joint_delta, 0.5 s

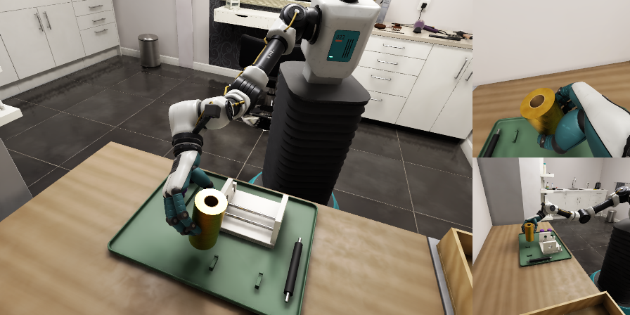R joints 55 30 62 42 -55 38, 730 -447 118, 49 56 -67, 77 -64 3, 53, tips 14 12 124, 20 79 125, 3 81 125, -13 78 122, -28 75 109. Torso joints 240. Base. Camera 1081 -430 538, -79 7 -61, 3 100 7

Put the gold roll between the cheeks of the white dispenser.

R560427499278371434485t503534492i500481496m501489498r501496499l500500500 B500500500
